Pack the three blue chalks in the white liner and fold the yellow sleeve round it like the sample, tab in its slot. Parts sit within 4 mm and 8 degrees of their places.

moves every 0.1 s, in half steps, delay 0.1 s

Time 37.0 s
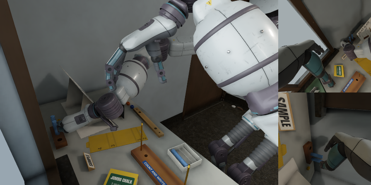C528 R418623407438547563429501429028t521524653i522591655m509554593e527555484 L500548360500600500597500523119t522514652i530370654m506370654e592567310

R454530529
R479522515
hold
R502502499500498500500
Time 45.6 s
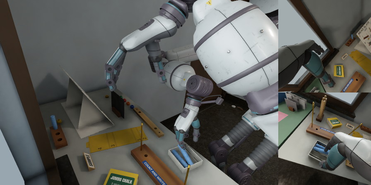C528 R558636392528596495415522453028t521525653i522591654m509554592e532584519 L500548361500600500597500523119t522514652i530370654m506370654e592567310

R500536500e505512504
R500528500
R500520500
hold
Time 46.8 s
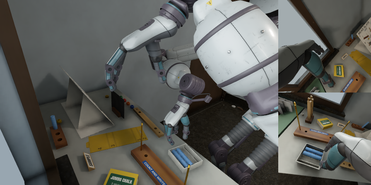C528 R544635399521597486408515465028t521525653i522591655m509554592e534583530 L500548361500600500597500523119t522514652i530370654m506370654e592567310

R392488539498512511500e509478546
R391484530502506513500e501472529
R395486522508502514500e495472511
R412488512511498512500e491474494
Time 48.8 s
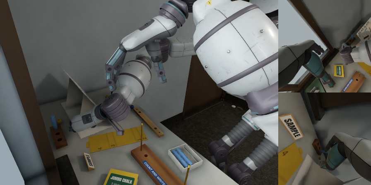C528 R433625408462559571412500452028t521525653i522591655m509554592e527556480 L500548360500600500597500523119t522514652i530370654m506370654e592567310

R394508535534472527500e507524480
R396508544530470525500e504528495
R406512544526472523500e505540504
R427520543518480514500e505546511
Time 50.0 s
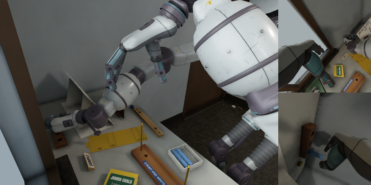C528 R398628422433521571427500431028t521525653i522591655m509554592e530568474 L500548361500600500597500523119t522514652i530370654m506370654e592567310

hold
R490508510t500501500i500497500
R480514520t500505500i501494500
R478516521t500508500i501491500
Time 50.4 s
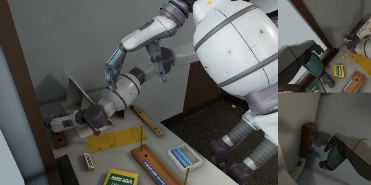C528 R397630424433521571427500431027t521525653i522590655m509554592e531569473 L500548360500600500597500523119t522514652i530370654m506370654e592567310

R483510515t500511500i501489500
R491506509t500510500i501489500
Rt500510500i501494500
Rt500508500i501494500
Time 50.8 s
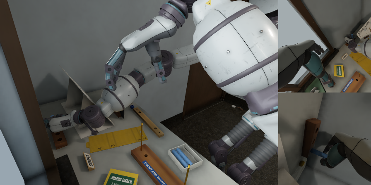C528 R394632426433521571427500431009t522537653i523578655m509554592e532572472 L500548360500600500597500523119t522514652i530370654m506370654e592567310

R500496500t500500499i501496499
R500478500t500503498i501490497m500500497
R504456499t501509496i502486495m500499496
R522446489494504495500t501512497
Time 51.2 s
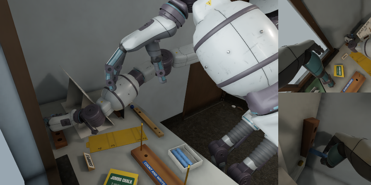C528 R394629426433521571427500431006t522538653i524574654m509554591e531571473 L500548360500600500597500523119t522514652i530370654m506370654e592567310

R546452471487510489500t501513497m500500496
R571470455478516484500i502489497m500500496e491454514
R590486447472518478500m500500496
R600494447470520475500m500500496
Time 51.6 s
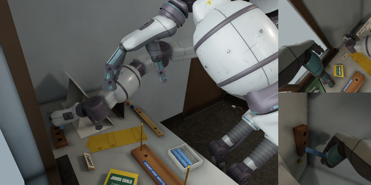C528 R405621420440534572423499437004t521539653i524573654m509554586e528561479 L500548361500600500597500523119t522514652i530370654m506370654e592567310

R605498453467520475500
R608498461464520474500m500500496e494482532
R609498473462520475500e493484545
R611496483462518475500t502512497m500501497e492492558
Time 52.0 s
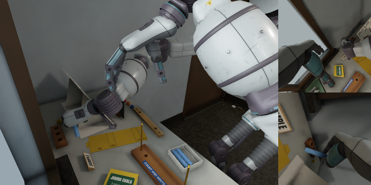C528 R428621411457560567415499447004t521539653i524574655m509554582e527557485 L500548360500600500597500523119t522514652i530370654m506370654e592567310

R614498494462514475500e494502576
R612498505461512477500e496508587
R613500516462510478500m500501499e501514596
R614502524465508479500e507518601
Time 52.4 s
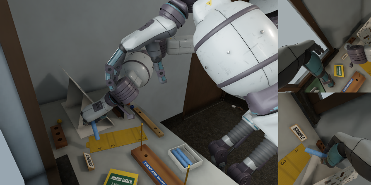C528 R451622410473582551411499455005t521539653i524574655m509555580e525556500 L500548360500600500597500523119t522514652i530370654m506370654e592567310

R613504529466506480500e511522601
R603504529473506483500e514520587
R592506527478504487500e515524575
R577510521485502489500e513518555
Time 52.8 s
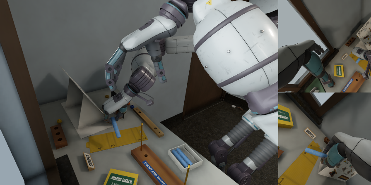C528 R473622415484593532409499458005t521539653i524574655m509556579e527560521 L500548361500600500597500523119t522514652i530370654m506370654e592567310

R568508515489502491500e512514543
R580510511490502493500e512518541
R601512510487500492500t503512496e514520539
R612514505490500493500e511522529
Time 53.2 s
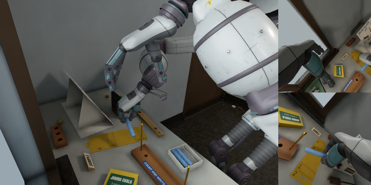C528 R490624418489597523409499458005t521539653i524574655m509556579e530564531 L500548360500600500597500523119t522514652i530370654m506370654e592567310

R615512495491500494500e508522514
R614514484494500495500e502524493
R613514472494500495500e499526478
R611516461e493528460
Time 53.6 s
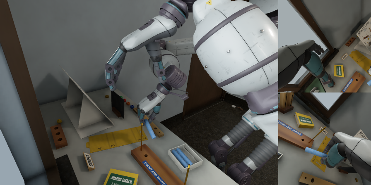C528 R513626416491598517409499458005t522539652i524574655m509556579e532568535 L500548361500600500597500523119t522514652i530370654m506370654e592567310

R608516458498500497500e493530446
R606516452498500497500e492532434
R604514449498498497500e493532429
R602514446498498497500e495534419
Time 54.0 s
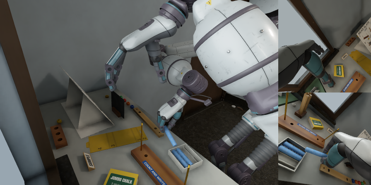C528 R536630407493599513409499458005t522539652i524574655m509556579e531574525 L500548361500600500597500523119t522514652i530370654m506370654e592567310

R594514446496498498500e500534418
R571524458496500498500e504532438
R541528475
R519524491500500497500
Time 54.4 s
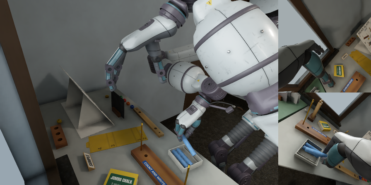C528 R553633398494599511410499457005t522539652i524574655m509556579e530581509 L500548360500600500597500523119t522514652i530370654m506370654e592567310

hold
R500500500
Rt503511497
hold
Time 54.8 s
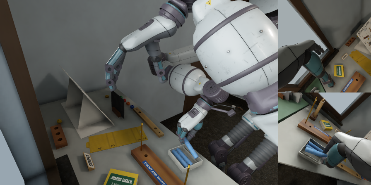C528 R554636397495599511410500457005t522539652i524574655m509556579e531583507 L500548361500600500597500523119t522514652i530370654m506370654e592567310

hold
hold
R497508500493500498500
R496516495489500495500
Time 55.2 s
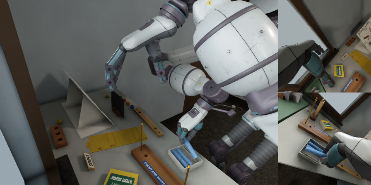C528 R554636397495599511410500457005t523539652i524574655m509556579e531583507 L500548360500600500597500523119t522514652i530370654m506370654e592567310

R500516490
R505510486
R505506486
R505506489
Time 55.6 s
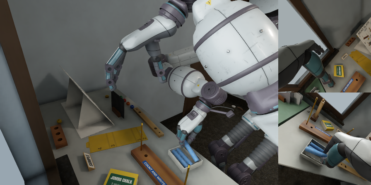C528 R554638395497600507410500457005t523539652i524574655m509556579e532586509 L500548361500600500597500523119t522514652i530370654m506370654e592567310

R502510496
R501514502
R498516504
R500514503
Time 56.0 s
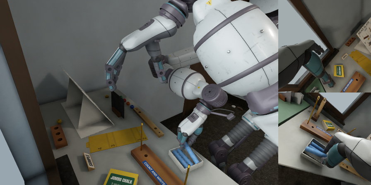C528 R555641394497600507410500457005t523539652i524574655m509556579e533588508 L500548361500600500597500523119t522514652i530370654m506370654e592567310

Re498498504
hold
hold
hold
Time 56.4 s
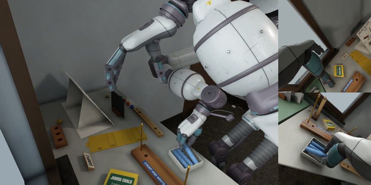C528 R555642394497600507410500457005t523539652i524574655m509556579e533588508 L500548360500600500597500523119t522514652i530370654m506370654e592567310

Rt501506499i500494498
Rt500501500i500499500
R500500497t500499500i500501500
R500494497499500498500
R501478494496500495500t500499500i500501500
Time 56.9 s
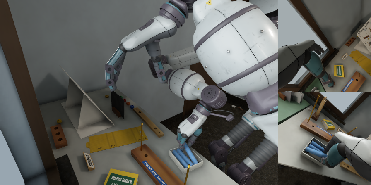C528 R555642394497600507410500457007t522538653i524575655m509556579e533588508 L500548361500600500597500523119t522514652i530370654m506370654e592567310

R504462492495500489500i500501500
R516454491491500477500t500495500i499505500m500500501
R529460496488498467500t500491500i499511500m500501504e504502532
R536476506486498463500t499488501i498513500m500500506e510514545
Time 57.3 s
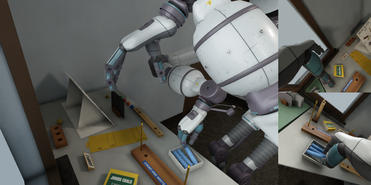C528 R557636392506600503410506457010t522536653i524577655m509556579e533587509 L500548360500600500597500523119t522514652i530370654m506370654e592567310

R534492512485498466500t499490501i498511500m500499510e515522551
R521510509491500477500t500495500m500498509
R505520504t500499500m500500506
R499530498
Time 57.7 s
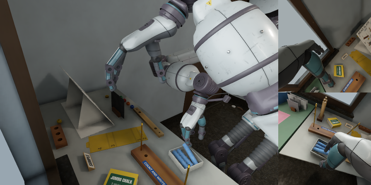C528 R564633394527596494414522455028t521524654i522590655m509554589e535591518 L500548361500600500597500523119t522514652i530370654m506370654e592567310

R499536498m499500502
R500536500
R498534501
R500528500m500500501
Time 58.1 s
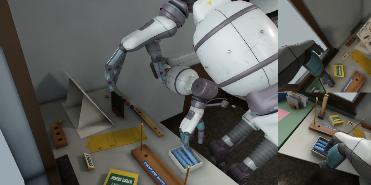C528 R564639393528596494414523455027t522525653i522590655m508554592e537595519 L500548360500600500597500523119t522514652i530370654m506370654e592567310

R502520499i500501500
hold
hold
R500504500i499504500
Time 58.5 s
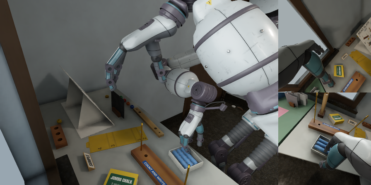C528 R564643393528596494414522455026t522525653i522588654m508554593e538597520 L500548361500600500597500523119t522514652i530370654m506370654e592567310

Ri499505501
Ri499506501
hold
R499500498t500499500i499507501
R499490498t500496500i498511500e493488498
R497478500t500492500i498516500
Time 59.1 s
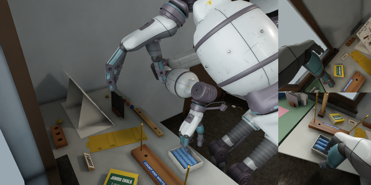C528 R564643393528596494414522455027t522525653i522589655m508554593e538597520 L500548361500600500597500523119t522514652i530370654m506370654e592567310

R495470496501500504500t500490500i499515499
R494472492502500506500t500489500
R488482487503500510500t500488500i501506500
R483494483503500515500t500488500i501506500
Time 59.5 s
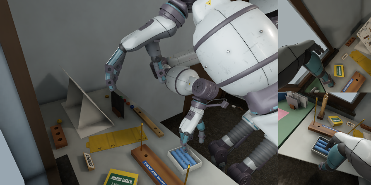C528 R563638393526597494413520455045t521515654i521607654m508554593e536594518 L500548361500600500597500523119t522514652i530370654m506370654e592567310

R481500481505502516500t500488500i501508501
R481502481503502515500t500489500i500510500
R481502481503502515500t500489500i500510500
R483504483505500516500t500489499i500510499e490486470
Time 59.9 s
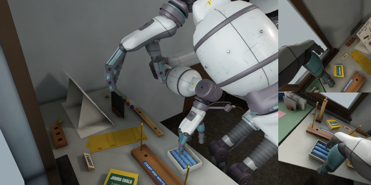C528 R559638389516599497411513456065t521500654i522616655m508554593e534592512 L500548360500600500597500523119t522514652i530370654m506370654e592567310

R483502483503500518500e492484471
R483504483502500516500e494488472
R485508486502502513500
R489514491501502509500
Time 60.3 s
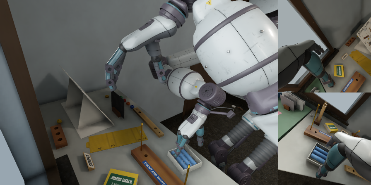C528 R555638386504600499410503456080t521490653i521626654m508554593e533589506 L500548360500600500597500523119t522514652i530370654m506370654e592567310

R495516494501500504500
R499516498
R500512500
hold
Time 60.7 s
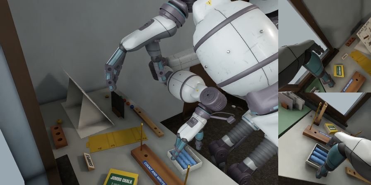C528 R553641384500600500410500457080t521490653i521626654m508554593e533590504 L500548361500600500597500523119t522514652i530370654m506370654e592567310

hold
hold
R496520498500502500500t500505501i500497501
R491536494t500509501i500493501
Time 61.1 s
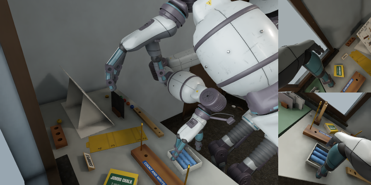C528 R553642384500600500410500457080t521490653i521626654m508554593e533591504 L500548361500600500597500523119t522514652i530370654m506370654e592567310

R492538496t500512500i500490500
R496522498t500511500i500489500e503504500
Rt500509499i500490499
R500502500t500501501i500499501m500500499
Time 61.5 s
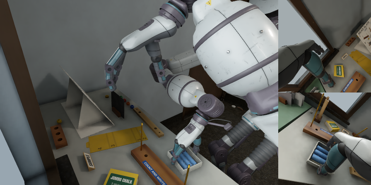C528 R552648384500600500409500458065t521500653i521616654m508554593e535594504 L500548361500600500597500523119t522514652i530370654m506370654e592567310

Rt500506502i500495502m500500497
R500496500t500511502i500490502m500499496
R500478500i501489502m500500496
R501456504m500500496
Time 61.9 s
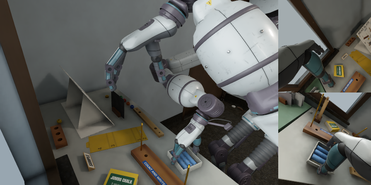C528 R552648384500600500409500458065t521500654i521616655m508554590e535593504 L500548361500600500597500523119t522514652i530370654m506370654e592567310

R498434521500502500500m500500496e486466515
R492428543m500500496e486458535
R470450567500502500500i500489501m500500496e492462568
R448480582502504499500e501474596
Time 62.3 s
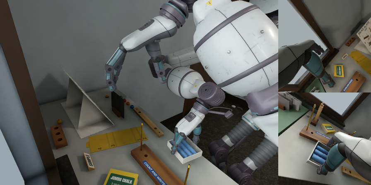C528 R551635389500600499409500459064t521501654i522616655m508554585e532588507 L500548360500600500597500523119t522514652i530370654m506370654e592567310

R436498589502504499500m500500496e509480607
R432498587500504500500e515478608
R430502583e518478603
R424504575500504500500m500501498e520478592
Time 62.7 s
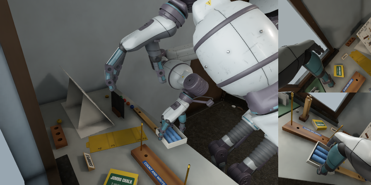C528 R537634407500600500408500461065t521500654i521616655m508554581e534583528 L500548361500600500597500523119t522514652i530370654m506370654e592567310

R414508558500504500500e519482573
R403512541500504500500e515484551
R397518525500504500500e508488529
R393518513500504500500e501492512
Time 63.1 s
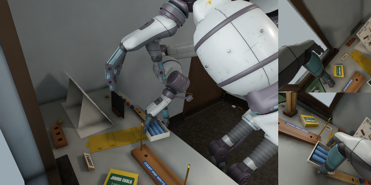C528 R519637418500600500407500463065t521500654i521616655m508555579e537579544 L500548361500600500597500523119t522514652i530370654m506370654e593567310

R393518506500504500500e497496500
R394518503e497498492
R394518503500504503500e495498486
R401520503500504503500e494500485
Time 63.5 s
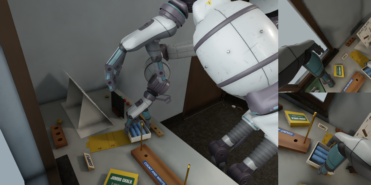C528 R497641420501600501406501465065t521500654i521616655m508555579e537577544 L500548360500600500597500523119t522514652i530370654m506370654e592567310

R425524503e496504488
R454524501498502501500e499508491
R480516500
hold
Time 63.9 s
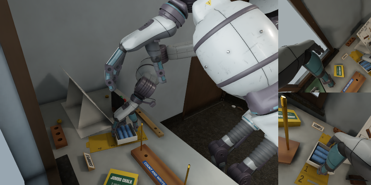C528 R483646420501600500406501467065t521500654i521616655m508555579e536578542 L500548360500600500597500523119t522514652i530370654m506370654e592567310

hold
R502500499
hold
hold
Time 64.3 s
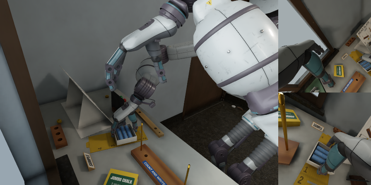C528 R483646420501600500405500467065t521500654i521616655m508555579e536578541 L500548361500600500597500523119t522514652i530370654m506370654e592567310

hold
hold
R501504502
R500510503
R498514501
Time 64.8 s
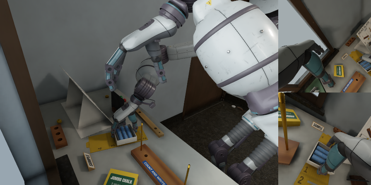C528 R483646420500600500406500467065t521500654i521616655m508555579e536579541 L500548361500600500597500523119t522514652i530370654m506370654e592567310

R498510501
R500506500
hold
hold
R500500500t500505501i500495501
